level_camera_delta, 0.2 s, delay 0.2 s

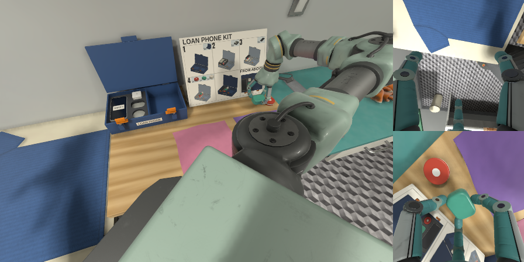R 301 491 584, 0 100 1, -75 0 -66, 53, tips 0 -34 146, 30 17 147, -30 17 146. L -615 224 -101, 0 100 0, 56 0 83, 142, tips 0 82 147, 71 -41 147, -71 -41 147. Base. Head -56 52. Camera 547, 0 79 61, 100 0 0

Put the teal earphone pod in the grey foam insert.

R450422495500499500485t500505499i492496498m507496498 L500500499 B500500500 E500500
